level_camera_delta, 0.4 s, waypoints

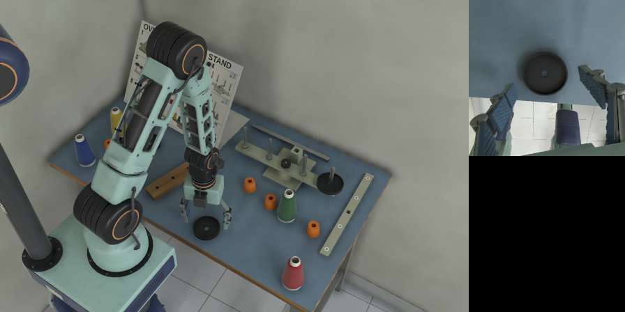R -90 1273 864, 0 100 -1, 97 0 -22, 100. Base. Camera 2083, -1 75 66, 100 1 0

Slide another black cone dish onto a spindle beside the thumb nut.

R498525502500500500500 B500500500
